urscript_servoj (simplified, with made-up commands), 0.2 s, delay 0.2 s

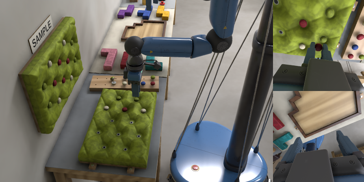R joints 6 14 100 0 -114 -6, 506 -259 219, 0 0 -100, 0 -100 0, 94. L joints 27 -9 105 1 -96 -12, 346 348 98, 1 -1 -100, 25 -97 2, 20. Torso joints 845. Base. Camera -65 1231 886, 33 -71 -63, -92 -40 -3
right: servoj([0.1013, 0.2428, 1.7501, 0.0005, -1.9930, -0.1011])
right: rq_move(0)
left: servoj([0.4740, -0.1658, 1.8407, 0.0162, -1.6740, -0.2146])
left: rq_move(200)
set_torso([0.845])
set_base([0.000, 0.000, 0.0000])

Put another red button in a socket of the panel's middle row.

left: servoj([0.7395, -0.0715, 1.7343, 0.0069, -1.6625, -0.4812])
left: rq_move(255)
set_base([0.000, 0.000, -0.0001])
